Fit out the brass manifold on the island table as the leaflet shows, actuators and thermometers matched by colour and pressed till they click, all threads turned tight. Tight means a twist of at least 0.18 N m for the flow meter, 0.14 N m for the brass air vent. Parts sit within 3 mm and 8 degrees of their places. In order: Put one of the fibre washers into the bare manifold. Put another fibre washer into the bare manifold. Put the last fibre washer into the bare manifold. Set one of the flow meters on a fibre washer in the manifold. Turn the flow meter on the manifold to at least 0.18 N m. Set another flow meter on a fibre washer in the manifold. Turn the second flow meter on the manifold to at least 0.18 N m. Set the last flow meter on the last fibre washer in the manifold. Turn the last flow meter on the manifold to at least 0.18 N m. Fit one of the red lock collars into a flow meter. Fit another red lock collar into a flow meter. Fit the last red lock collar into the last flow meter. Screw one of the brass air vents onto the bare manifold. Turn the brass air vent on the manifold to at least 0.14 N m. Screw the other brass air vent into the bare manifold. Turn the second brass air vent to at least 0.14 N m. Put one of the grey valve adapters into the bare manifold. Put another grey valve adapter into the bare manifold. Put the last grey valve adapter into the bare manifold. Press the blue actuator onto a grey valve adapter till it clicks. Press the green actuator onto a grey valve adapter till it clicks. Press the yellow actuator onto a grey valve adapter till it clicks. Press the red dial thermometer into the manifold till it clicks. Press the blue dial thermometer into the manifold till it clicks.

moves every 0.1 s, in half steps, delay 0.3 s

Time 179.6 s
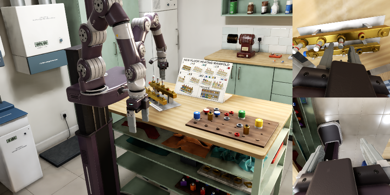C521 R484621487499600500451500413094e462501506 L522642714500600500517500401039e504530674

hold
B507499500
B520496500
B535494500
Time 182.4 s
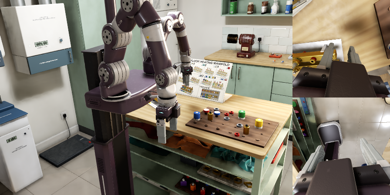C521 R512621465499600500451500413094e490501484 L565648676503600501518500402039e544532644

L571526425501498490500
L573526424501498490500
L571526425501498490500
L571524425499498491500
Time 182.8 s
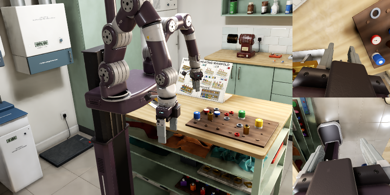C521 R512621465499600500451500413094e490501484 L580654661508600503520501402039e554535636

L571526425499498491500
L572526427501498490500
L572526427501498490500
L571528428500498493500
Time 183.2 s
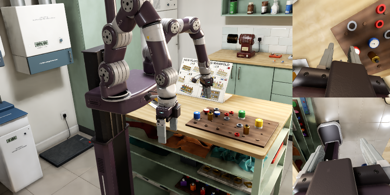C521 R512621465499600500451500413094e490501484 L598661643514599504522500402039e564540626

L565530434500498493500
L550530448
L531526467
L516516483
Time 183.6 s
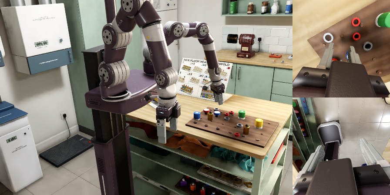C521 R512621465499600500451500413094e490501484 L611667630518598505523500403039e574548616

hold
hold
hold
L499506498
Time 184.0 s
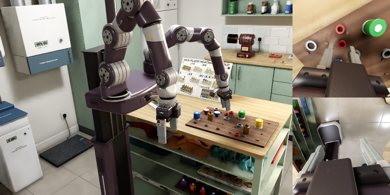C521 R512621465499600500451500413094e490501484 L617672624519598505524500403039e577552613

L501518497501500497500
L501526497
L499528498
L498524501
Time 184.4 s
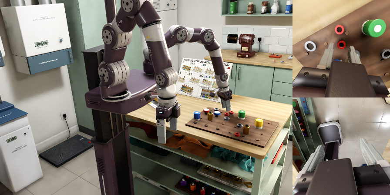C521 R512621465499600500451500413094e490501484 L617674623520598505524500403039e577554613

L497522499
L497514499
L497508499
hold
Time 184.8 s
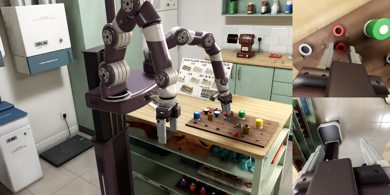C521 R512621465499600500451500413094e490501484 L618679623521598505524500403039e578560613

hold
L497498499500500500461
hold
hold
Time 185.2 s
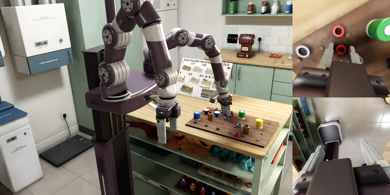C521 R512621465499600500451500413094e490501484 L617681623521598505524500403039e578561613

hold
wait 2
L495476503500498500500
L487454513500496500500
L466442536500492500500
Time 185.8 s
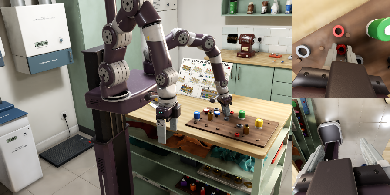C521 R512621465499600500451500413094e490501484 L617681623521598505524500403025e578561613

L444442558500486500500
L430450574498482501500
L423462581498480501500
L420468583500478500500
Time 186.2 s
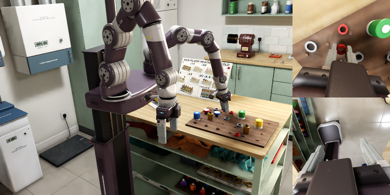C521 R512621465499600500451500413094e490501484 L613672628521598506528500404025e573550617

L420472583501476502500
L420472583501474502500
L418472584501474502500
L418472584501474502500
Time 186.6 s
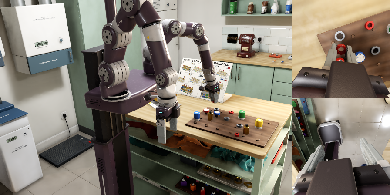C521 R512621465499600500451500413094e490501484 L598664645520598509543499410025e560543627

L420472583501472502500
L419472581501470502500
L419472581501470502500
L419472581501470502500
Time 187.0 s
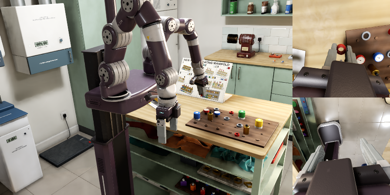C521 R512621465499600501451500413094e490501484 L582658663518598512559499419025e549538637

L419472581501470502500
L420472583501470502500
L419472581501470502500
L419472581501470502500
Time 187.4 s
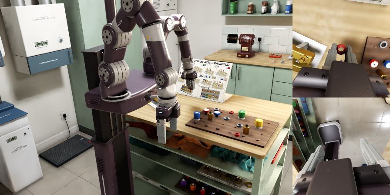C521 R512621465499600501451500413094e490501484 L564651683514598516577499436025e539533646

L420470580500472500500
L421470582500472500500
L423470581501472502500
L422470579501472502500
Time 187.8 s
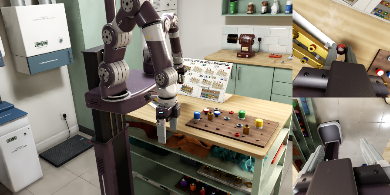C521 R512621465499600500451500413094e490501484 L549646698511598518588499452025e528532653

L422470579501472502500
L423470581501474502500
L423470581501476502500
L422472579501476502500
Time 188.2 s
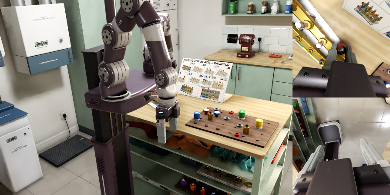C521 R512621465499600500451500413094e490501484 L533640716507598519596499471025e518533659

L422480579503478501500
L425500577503480501500
L434524569501482502500
L457542545501488502500
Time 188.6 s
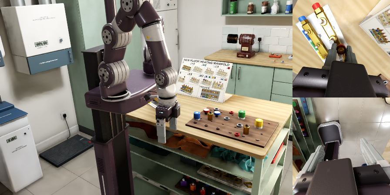C521 R512621465500600501451500413094e490501484 L515634735503598520600499490025e510541665

L479546520503492501500
L495528503
hold
hold
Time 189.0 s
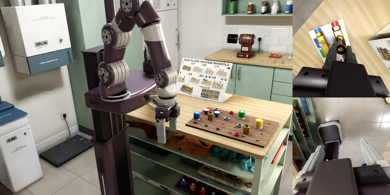C521 R511621465500600500451500413094e490501484 L506641746501598519600500499025e506557671

L501498497
hold
L502502499
L503506501
